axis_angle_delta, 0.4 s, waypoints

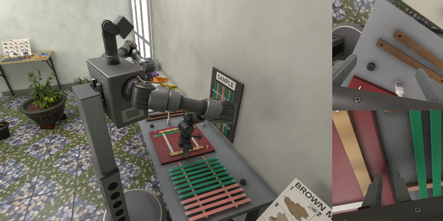R 332 -248 48, 2 0 -100, -29 -96 0, 21. L 386 296 177, 0 0 -100, 100 0 0, 110. Base. Camera -263 -936 908, 48 72 -51, 82 -57 -3

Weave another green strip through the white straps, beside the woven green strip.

right position: -3.6 -5.7 -0.6; rotation: 0.52 0.78 0.34 0.8
left position: 0.0 0.0 0.0; rotation: -0.16 -0.57 0.81 0.2
base: 0.0 0.0 0.0
